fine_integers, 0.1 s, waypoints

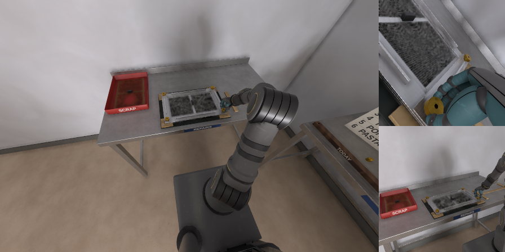R 511 -184 40, 0 0 -100, 99 13 0, 19, tips 11 22 104, 19 55 105, 5 53 105. Base. Head -12 54. Camera 11 143 630, 57 -12 -81, -20 -98 0
51099,-18420,3974,-20756,-23558,6,1926,1141,2233,10437,1946,5524,10480,541,5314,10519,0,0,0,-2017,9497

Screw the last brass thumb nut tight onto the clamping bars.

50914,-18344,3761,-25676,-17990,36,457,1331,3314,10135,1912,5111,10375,471,4756,10324,-74,52,1,-2193,9464
